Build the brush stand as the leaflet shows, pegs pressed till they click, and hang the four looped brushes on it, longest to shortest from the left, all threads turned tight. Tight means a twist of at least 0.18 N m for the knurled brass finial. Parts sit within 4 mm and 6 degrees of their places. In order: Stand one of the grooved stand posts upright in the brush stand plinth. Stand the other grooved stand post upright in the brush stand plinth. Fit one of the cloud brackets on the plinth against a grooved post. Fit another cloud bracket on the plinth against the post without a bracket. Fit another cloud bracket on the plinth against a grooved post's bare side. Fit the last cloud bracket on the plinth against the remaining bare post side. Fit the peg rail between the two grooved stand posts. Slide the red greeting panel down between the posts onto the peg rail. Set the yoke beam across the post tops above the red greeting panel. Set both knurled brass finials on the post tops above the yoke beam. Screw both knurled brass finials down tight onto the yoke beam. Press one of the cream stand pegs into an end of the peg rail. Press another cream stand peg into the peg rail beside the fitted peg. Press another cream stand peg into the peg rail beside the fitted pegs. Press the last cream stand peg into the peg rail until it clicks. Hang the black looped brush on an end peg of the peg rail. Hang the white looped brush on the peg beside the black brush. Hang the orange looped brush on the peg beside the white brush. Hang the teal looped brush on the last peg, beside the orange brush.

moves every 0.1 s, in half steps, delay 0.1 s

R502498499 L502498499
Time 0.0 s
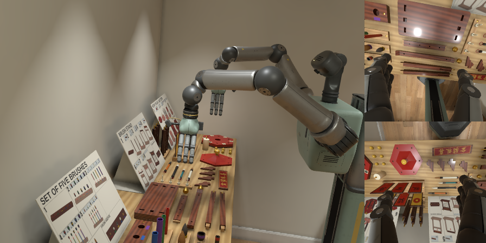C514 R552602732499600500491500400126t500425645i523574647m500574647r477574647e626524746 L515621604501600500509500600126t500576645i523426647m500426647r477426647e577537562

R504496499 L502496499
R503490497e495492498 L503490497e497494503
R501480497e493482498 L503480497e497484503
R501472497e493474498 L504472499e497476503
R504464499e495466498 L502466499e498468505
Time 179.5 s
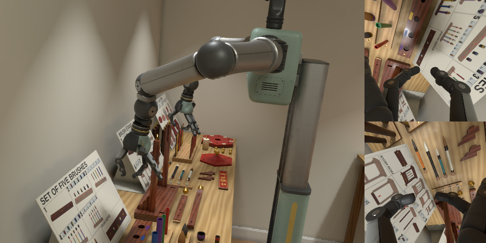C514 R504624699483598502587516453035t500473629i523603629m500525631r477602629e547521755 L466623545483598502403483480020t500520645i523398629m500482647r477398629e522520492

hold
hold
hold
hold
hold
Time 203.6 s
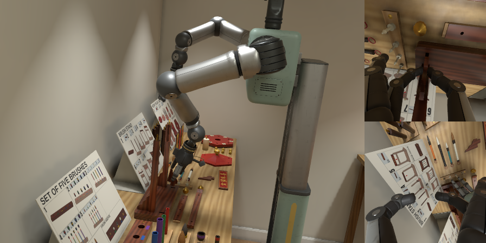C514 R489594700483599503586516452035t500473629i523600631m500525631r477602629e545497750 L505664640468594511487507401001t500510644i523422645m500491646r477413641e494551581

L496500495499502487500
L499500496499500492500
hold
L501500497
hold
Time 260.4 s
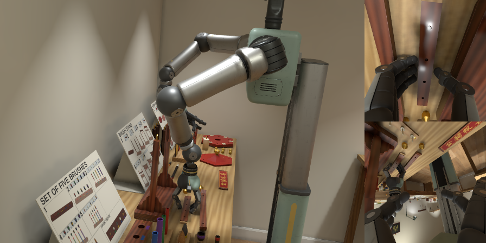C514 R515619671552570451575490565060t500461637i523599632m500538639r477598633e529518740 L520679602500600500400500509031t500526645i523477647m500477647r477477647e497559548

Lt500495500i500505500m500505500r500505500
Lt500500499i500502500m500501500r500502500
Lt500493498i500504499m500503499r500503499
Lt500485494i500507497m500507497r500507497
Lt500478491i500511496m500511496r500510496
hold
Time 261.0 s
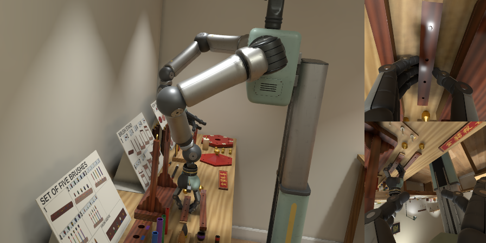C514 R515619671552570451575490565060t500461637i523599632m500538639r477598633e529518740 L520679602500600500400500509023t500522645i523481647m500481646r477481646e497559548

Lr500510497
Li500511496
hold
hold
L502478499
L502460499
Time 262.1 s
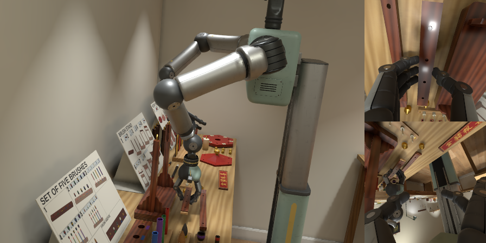C514 R515619671552570451575490565060t500461637i523599632m500538639r477598633e529518740 L520669602500600500400500509023t500521644i523481646m500481646r477481646e495553546

hold
hold
B495500500
B485500500
B474500500
B464500500
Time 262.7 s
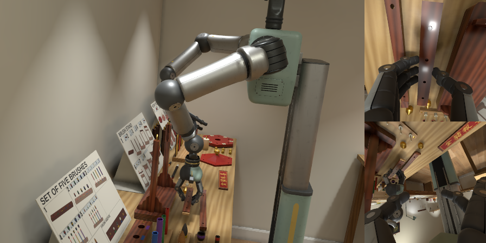C514 R518620671552570451575490565060t500461637i523599632m500538639r477598633e531518740 L522669601500600500400500509023t500521644i523481646m500481646r477481646e497553546

B455500500
B447500500
B441500500
B437500500
B435500500
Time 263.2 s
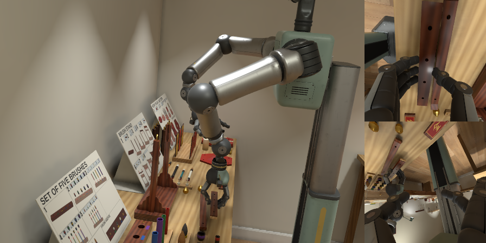C514 R546619666552570451575490565060t500461637i523599632m500538639r477598633e557518736 L551669597500600500400500509023t500521644i523481646m500481646r477481646e522553542

B432500500
B433500500
B436500500
B440500500
B446500500
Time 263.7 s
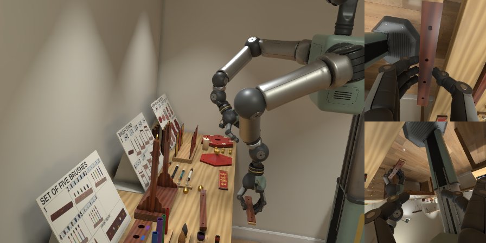C514 R582619660551570451575490565060t500461637i523599632m500538639r477598633e592518730 L586668591500600500400500509023t500521644i523481646m500481646r477481646e558553536

L496500500 B452500500
B460500500
B470500500
B481500500
B490500500
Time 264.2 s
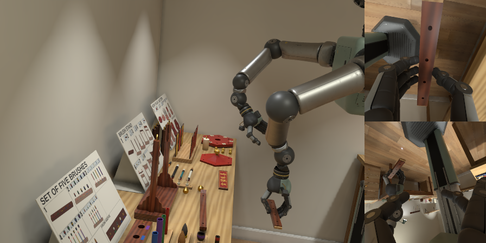C514 R603619657551570451575490565060t500461637i523599632m500538639r477598633e615518726 L608668588499600500400500509023t500521644i523481646m500481646r477481646e581553533

hold
hold
hold
hold
hold
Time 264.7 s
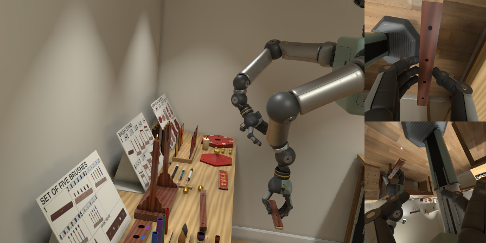C514 R603620657552570451575490565060t500461637i523599632m500538639r477598633e617518726 L608669588500600500400500509023t500521644i523481646m500481646r477481646e584553532

L483480500501500508500m500511496r500511496
L454460502502502516500
L427440504503502525500
L413430503502502529500
L409424502502502533500
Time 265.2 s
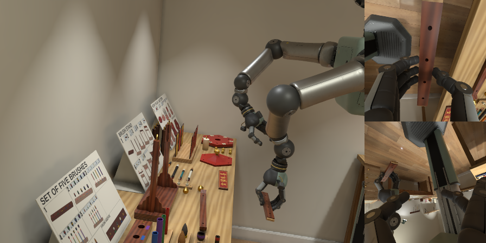C514 R604619657552570451575490565060t500461637i523599632m500538639r477598633e618518726 L596659589486599502401486510022t500521644i523481646m500481646r477481646e582547531

L408420505503502535500e484442497
L408420505503504535500e486442497
L408420505502504533500e491448493
L406422506504502533500e495450491
L406422506504502533500e496452491
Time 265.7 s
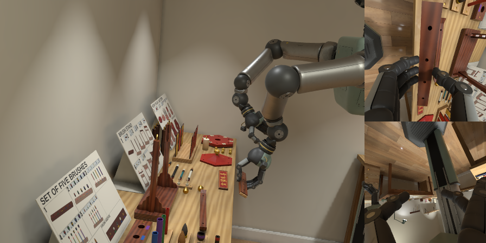C514 R604619657552570451575490565060t500461637i523599632m500538639r477598633e618518726 L570638590457590504411456512022t500521644i523481646m500481646r477481646e578533528

L407424503502502533500
L407422503503502535500
L407420503503502535500
L410422504504504533500
L408424505504504533500e503454486
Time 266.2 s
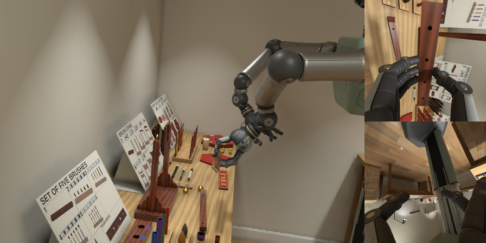C514 R604619657552570451575490565060t500461637i523599632m500538639r477598633e618518726 L544617591431572508429431512022t500521644i523481646m500481646r477481646e578521525

L409424502504502533500e500450496
L423434506502502529500e505466496
L446452503501502521500e503490486
L472474500502502512500e503498486
L493490498502500506500e503500497
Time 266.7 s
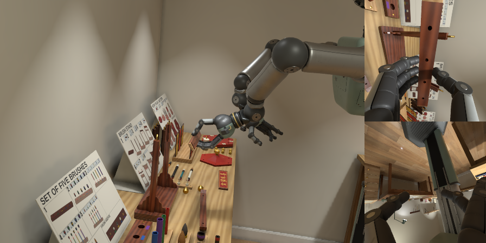C514 R604619657552570451575490565060t500461637i523599632m500538639r477598633e618518726 L523601592416554511447416512022t500521644i523481646m500481646r477481646e579512521

hold
L504498500
L501496502
L489492511
L474488523
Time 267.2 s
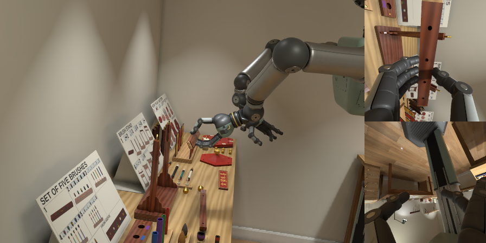C514 R604619657552570451575490565060t500461637i523599632m500538639r477598633e618518726 L522601593416553511448415511022t500521644i523481646m500481646r477481646e579512520

L460484535
L449480545
L444476549
L445476547
L444478545501500502500e488496554
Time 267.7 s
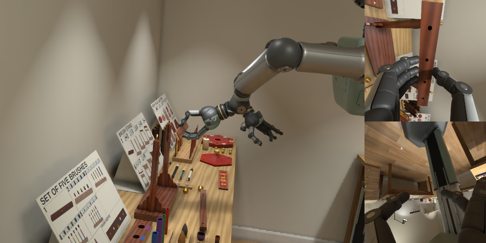C514 R604619657552570451575490565060t500461637i523599632m500538639r477598633e618518726 L509596603416553511448415511022t500521644i523481646m500481646r477481646e577513529

L447482539
L457490527t500481493
L471500513
L478504504
L481506501
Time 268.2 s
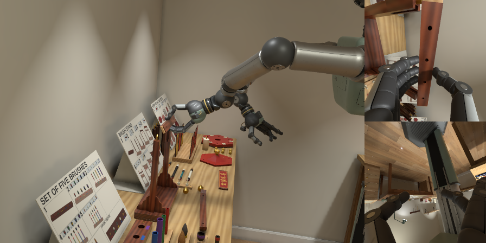C514 R604619657552570451575490565060t500461637i523599632m500538639r477598633e618518726 L496594611415552511449415511023t500521644i523481646m500481646r477481646e575513539

L483506500
L487504499
L496502500
hold
hold
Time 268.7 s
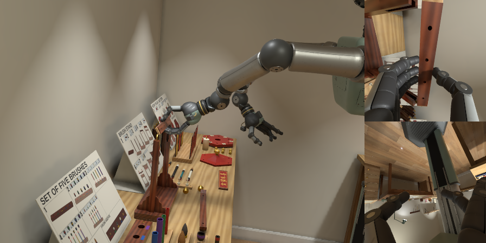C514 R604619657552570451575490565060t500461637i523599632m500538639r477598633e618518726 L492596612415552511449415511023t500521644i523481646m500481646r477481646e575515541

hold
hold
L501496497
hold
L503496497
L503496497
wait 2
L501500497
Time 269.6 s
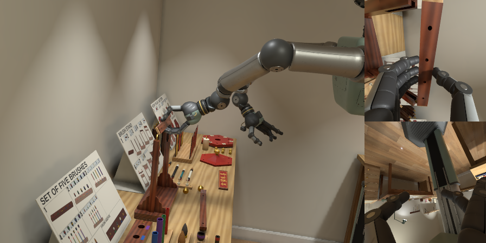C514 R604619657552570451575490565060t500461637i523599632m500538639r477598633e618518726 L492596611415552511449415511023t500521644i523481646m500481646r477481646e575514541

L499504498
L501506497
L502506495
L504504494
L503504497
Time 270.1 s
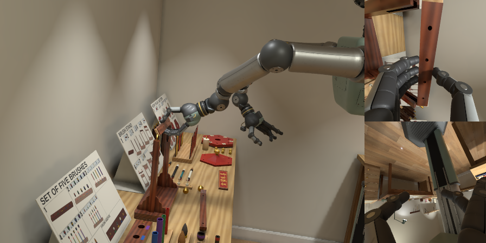C514 R604619657552570451575490565060t500461637i523599632m500538639r477598633e618518726 L492597611415552511449415511023t500521644i523481646m500481646r477481646e575515541

L503506497
L502506499
L501504504
L503502507
L504500505504498499500
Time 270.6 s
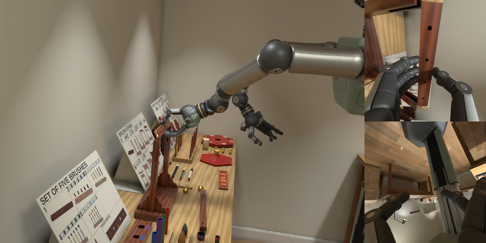C514 R604619657552570451575490565060t500461637i523599632m500538639r477598633e618518726 L492599612415552511449415511023t500521644i523481646m500481646r477481646e575516542

L504500500504498500500
L503502497504500500500
L501502497504502500500
hold
L503498497502500499500
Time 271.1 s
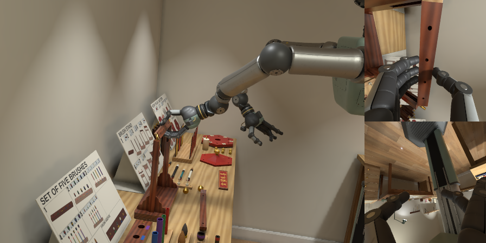C514 R604619657552570451575490565060t500461637i523599632m500538639r477598633e618518726 L492600612415552513449414508023t500521644i523481646m500481646r477481646e575517541

hold
hold
L502498499501500502500
L499498498502500510500
L499500498503500520500
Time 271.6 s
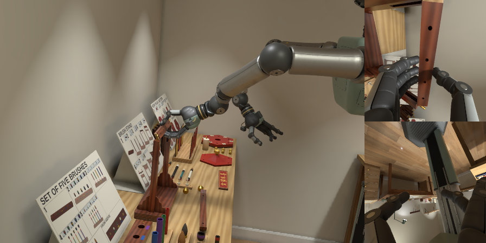C514 R604619657552570451575490565060t500461637i523599632m500538639r477598633e618518726 L492600612415551513450414507023t500521644i523481646m500481646r477481646e575517541

L501502497504500528500
L505504496505500535500e500526517
L507506495505500537500e500532523
L509508495507500536500e500534539
L507508497507500536500e503534552
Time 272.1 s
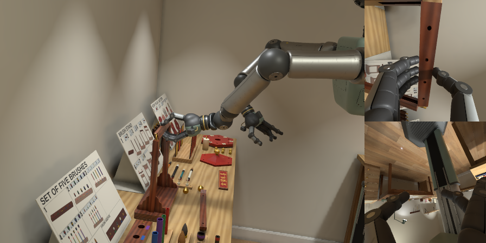C514 R604619657552570451575490565060t500461637i523599632m500538639r477598633e618518726 L491601612404525514476403503023t500521644i523481646m500481646r477481646e575522544

L508510499506502532500e505556541
L507512502504502526500e513580517
L507514497501500521500e517592504
L508512493501500515500e516572503
L506510493i500513496m500510497r500508498e511544500
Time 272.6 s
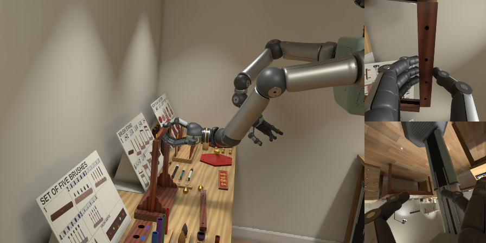C514 R604619657552570451575490565060t500461637i523599632m500538639r477598633e618518726 L493604612401501515499400499023t500522645i523480646m500482646r477483645e577537551

L505510496e507528502
R502500499 L504512499e506524500
L504514499e506524500
L503514497i500514495r500505498e507526497
L501512497e508524499
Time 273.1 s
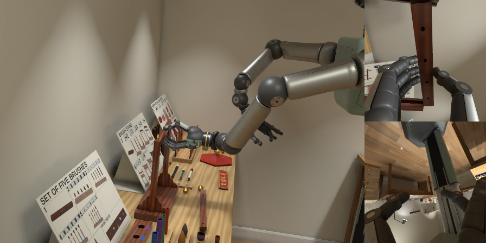C514 R604620657552570451575490565060t500461637i523599632m500538639r477598633e618518726 L493606611401499515501400498023t500522645i523479647m500482646r477485645e579544551

L501514497e507524502
L502514499i500517494r500503499e509524501
L502498499500500500500e502504499
L501494497498500501500
hold
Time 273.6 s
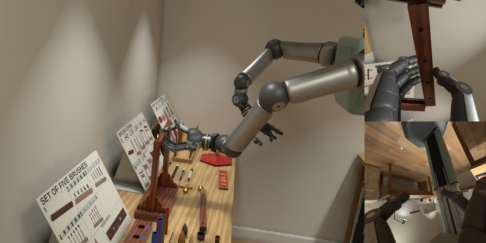C514 R604620657552570451575490565060t500461637i523599632m500538639r477598633e618518726 L493607611401498515501400496023t500523645i523478647m500482646r477485645e580548550

L504500499496500500500
hold
hold
hold
L503498497496500500500
L502496495e502506493
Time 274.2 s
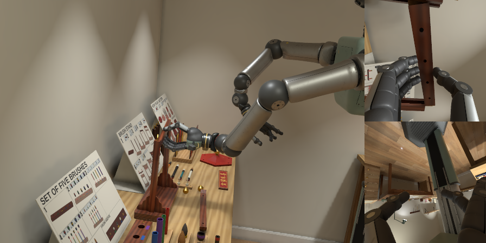C514 R604619657552570451575490565060t500461637i523599632m500538639r477598633e618518726 L493607611401499515501400498023t500523645i523478647m500482646r477485645e580547550

Le503512492
L500498496498498501500
Le506516498
hold
L501500497t500478491m500509497r500502499e506516498
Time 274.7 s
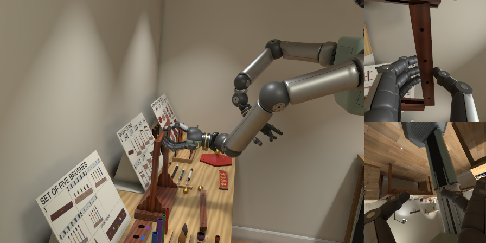C514 R604619657552570451575490565060t500461637i523599632m500538639r477598633e618518726 L493607611401499514501400499023t500523645i523478647m500482646r477485645e580548549

L501500497498498501500e507518497
L501500497e507520497
hold
hold
hold
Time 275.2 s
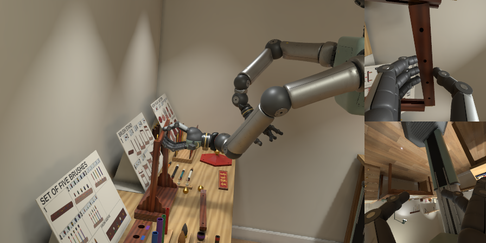C514 R604619657552570451575490565060t500461637i523599632m500538639r477598633e618518726 L492607610401499513501400498023t500523645i523478647m500482646r477485645e581551548

L504494499
L504488499e502502493
L504486499498502501500e503506486
L506486498e502504489
L505488496498502501500e500500494
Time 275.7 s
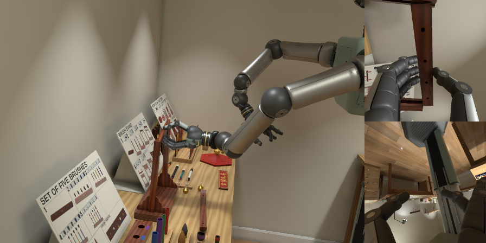C514 R604620657552570451575490565060t500461637i523599632m500538639r477598633e618518726 L493605611401499514501400499023t500522645i523478647m500481646r477484645e581551546

hold
hold
L502498499
hold
hold
hold
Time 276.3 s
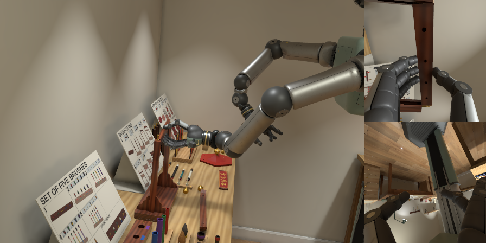C514 R604619657552570451575490565060t500461637i523599632m500538639r477598633e618518726 L493604610401499515501400500023t500521644i523479647m500481646r477483645e581551545

hold
Lt500480492i500517493r500505499
Le506512498
hold
Le507518497
L501500497
L501502497500498500500e508518499
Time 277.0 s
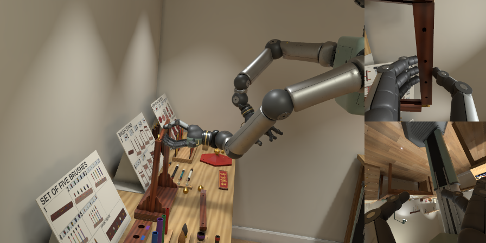C514 R604619657552570451575490565060t500461637i523599632m500538639r477598633e618518726 L493604611401499515501400499023t500521645i523479646m500481646r477483646e582553544

Le507518502
L501502497
hold
L502502499498498501500
hold
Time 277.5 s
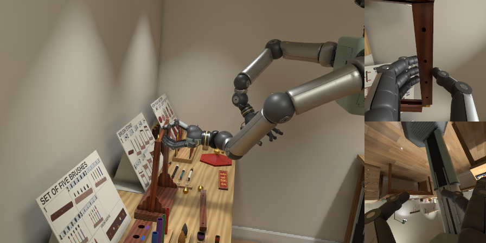C514 R604619657552570451575490565060t500461637i523599632m500538639r477598633e618518726 L492605610401499514501400499023t500522645i523479646m500481646r477483646e583556544

L502502499500498500500
L501500497500498500500
L501500497
hold
hold
hold
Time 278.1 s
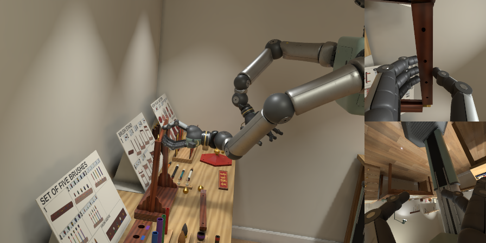C514 R604619657552570451575490565060t500461637i523599632m500538639r477598633e618518726 L492605610401499512501400499023t500522645i523479646m500481646r477483646e584556545

L504496499
L504492500
L506488498498502501500
L506486498498504501500
L505488496
L506490498501502502500
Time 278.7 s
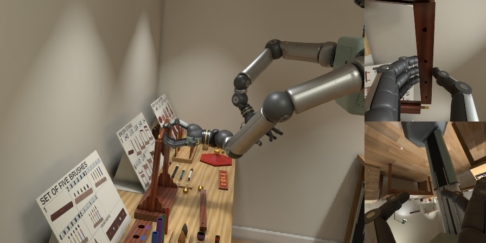C514 R604619657552570451575490565060t500461637i523599632m500538639r477598633e618518726 L493603610401499514501400500023t500521645i523479646m500481646r477483646e583555543

hold
hold
hold
hold
hold
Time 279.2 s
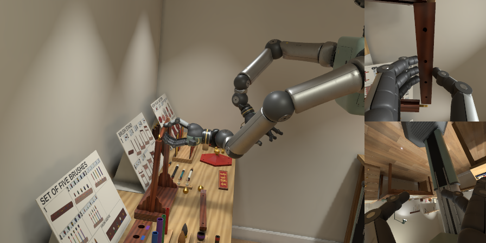C514 R604619657552570451575490565060t500461637i523599632m500538639r477598633e618518726 L493603611401499515501400500023t500521645i523479646m500481646r477483646e583554543

hold
hold
hold
L501498497496504500500e504506488
L500498496493508498500e504504477
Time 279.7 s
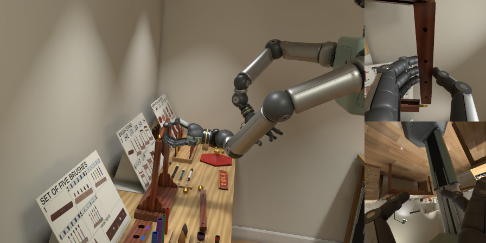C514 R604619657552570451575490565060t500461637i523599632m500538639r477598633e618518726 L493603611401499515501400500023t500521645i523479646m500481646r477483646e583554543

L500496494491506493500
L499490496492504486500e497484465
L499486498492502478500
L498486501491502471500
L498486501492502467500
